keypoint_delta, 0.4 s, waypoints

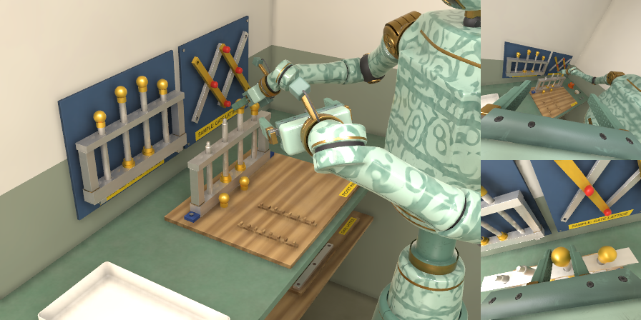R -4 766 1717, -67 62 41, 53 2 85, 32. L 97 436 932, -20 19 96, 95 -20 24, 110. Base. Camera 1057, 0 49 87, 100 0 0

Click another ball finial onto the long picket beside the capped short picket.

R499513501506501507495500491 L500500500 B500500500
